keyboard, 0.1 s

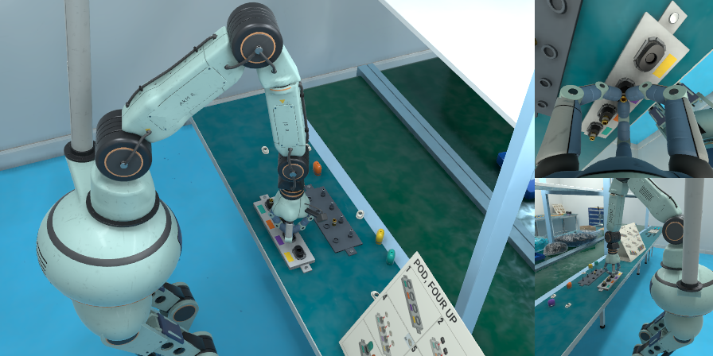R 74 1322 1191, 0 100 0, -91 0 -41, 9, tips 0 -12 132, 10 6 132, -11 6 132. Base. Camera 1348, 1 69 73, 100 -1 0

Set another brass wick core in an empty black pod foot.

> z10 thumb 0 -2 0 index 2 1 0 middle -2 1 0
